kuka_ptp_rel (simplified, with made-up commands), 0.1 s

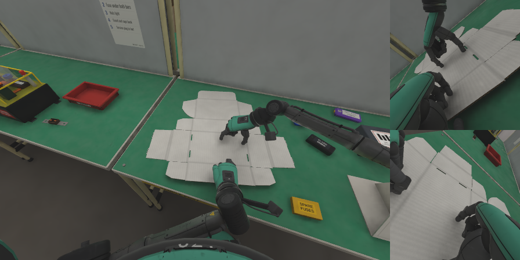R joints 53 52 -66 91 93 -54 -51, 479 -158 16, 1 0 -100, 25 97 0, 52, tips 15 2 124, 15 94 125, 6 44 74, -10 40 66, -22 39 59. L joints 12 6 -71 109 -35 -84 62, 317 -111 2, 21 -1 -98, -97 12 -21, 28, tips 16 -17 106, 16 -76 108, 6 -44 74, -10 -40 66, -22 -39 60. Torso joints 280. Base. Head 0 46. Camera 112 2 530, 64 0 -77, 0 -100 0

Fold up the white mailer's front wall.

R: PTP_REL {A1 0.00, A2 0.06, A3 -0.01, A4 0.14, A5 -0.06, A6 0.02, A7 0.10}
R: GRIP(52.7)
R: SET_thumb({thumb_x -1.0, thumb_y -1.1, thumb_z -0.2})
L: PTP_REL {A1 0.37, A2 -0.44, A3 0.45, A4 0.78, A5 0.42, A6 -0.86, A7 -1.06}
